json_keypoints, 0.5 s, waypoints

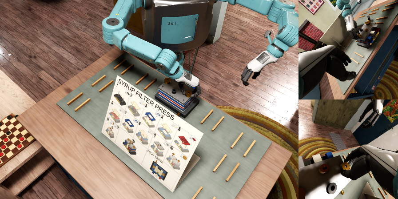R 598 -32 128, 0 0 -100, 32 95 0, 24, tips 14 27 124, 23 68 126, 6 66 125. L 621 219 209, 0 0 -100, -41 91 0, 34, tips 15 -22 124, 21 -71 125, 4 -71 125. Base. Camera 1297 -248 1012, -61 3 -79, 10 99 -3
{"right": {"points": [598.7, -32.1, 247.8, 591.5, -52.6, 127.7, 605.5, -10.8, 127.8], "thumb": [14.2, 27.4, 123.8], "index": [23.4, 67.6, 125.6], "middle": [5.5, 65.5, 125.3]}, "left": {"points": [620.9, 218.7, 329.4, 609.4, 243.4, 209.4, 631.7, 194.3, 209.3], "thumb": [15.3, -22.3, 124.2], "index": [21.2, -71.2, 125.3], "middle": [4.0, -71.2, 124.8]}, "base": [0.0, 0.0, 0.000]}

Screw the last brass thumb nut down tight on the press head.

{"right": {"points": [597.4, -31.8, 247.9, 587.4, -60.8, 127.9, 607.1, -2.4, 128.0], "thumb": [15.0, 18.4, 124.2], "index": [23.4, 75.2, 125.4], "middle": [6.0, 75.3, 125.4]}, "left": {"points": [620.4, 218.7, 329.6, 609.0, 243.4, 209.6, 631.4, 194.3, 209.5], "thumb": [15.4, -22.0, 124.2], "index": [21.2, -71.3, 125.2], "middle": [4.1, -70.7, 124.7]}}
